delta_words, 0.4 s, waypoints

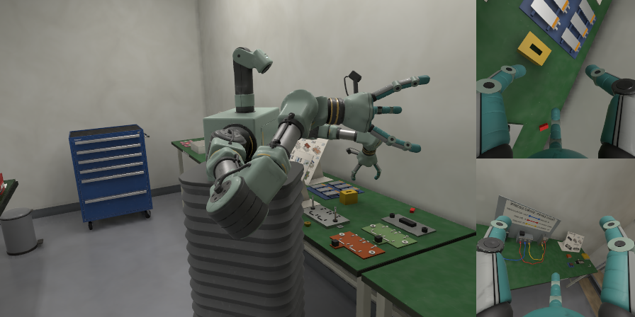R 372 117 797, 100 7 -5, -5 -3 -100, 142, tips 0 -82 147, 71 41 147, -71 41 147. L 587 533 1710, 5 84 54, 5 -54 84, 105, tips 0 60 147, 52 -30 146, -53 -30 147. Base. Camera 1504, -1 24 97, 100 6 0

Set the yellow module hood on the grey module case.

R right 0 tipaway 0 L left 51 down 72 away 29 tipaway 8 ccw 21 tipleft 2t500500500i500500500m501500499 B500500500
